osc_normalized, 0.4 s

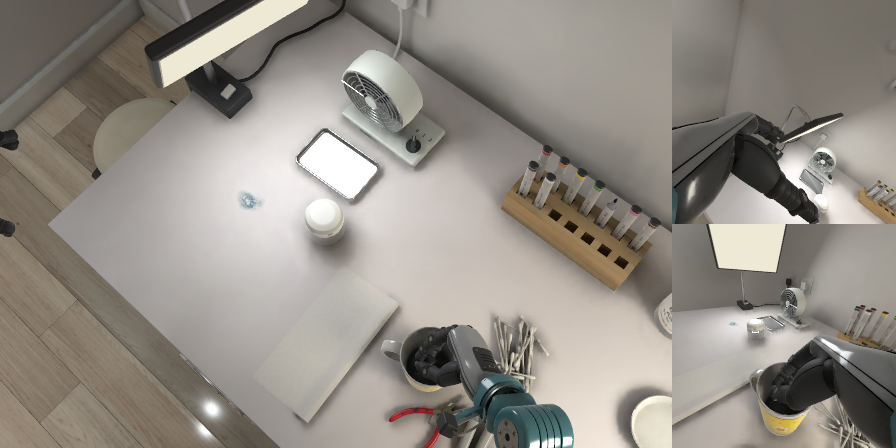R 388 -382 844, 10 56 -82, 98 -17 0, 0, tips 16 39 124, 21 51 124, 3 55 126. L 556 87 1156, 8 -88 -48, -99 -13 6, 96, tips 15 12 123, 21 -106 124, 4 -106 125. Camera 175 -319 1864, 39 5 -92, -5 -100 -7

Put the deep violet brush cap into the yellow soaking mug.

[0.000, 0.000, 0.013, 0.000, 0.000, 0.000, 0.95, 0.012, -0.059, 0.017, 0.008, 0.028, 0.008, -0.007, 0.062, 0.026, 0.000, 0.000, 0.000, 0.000, 0.000, 0.000, -1.00, 0.000, 0.000, 0.000, 0.000, 0.000, 0.000, 0.000, 0.000, 0.000]
